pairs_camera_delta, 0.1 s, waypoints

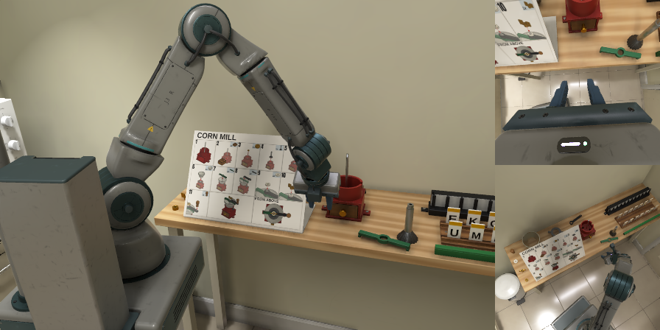R 196 104 1139, 22 61 76, 94 8 -34, 38. Base. Camera 727, -6 -92 -39

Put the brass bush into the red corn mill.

position x=-81 y=+4 z=+27 rotation rx=-6.7 ry=-0.5 rz=+2.5 | base forward=+0 left=+0 turn_left=+0.0
